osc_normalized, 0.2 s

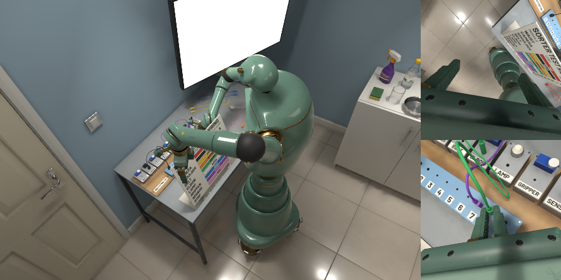R 446 -212 62, 59 11 -80, 20 -98 1, 11. L 377 288 499, 0 0 -100, 0 -100 0, 110. Base. Camera 162 963 1487, 9 -63 -77, -99 -3 -10

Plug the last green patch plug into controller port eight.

[-0.002, 0.002, 0.034, 0.023, -0.097, -0.001, 1.00, 0.000, 0.000, 0.000, 0.000, 0.000, 0.000, -1.00, 0.000, 0.000, 0.000]
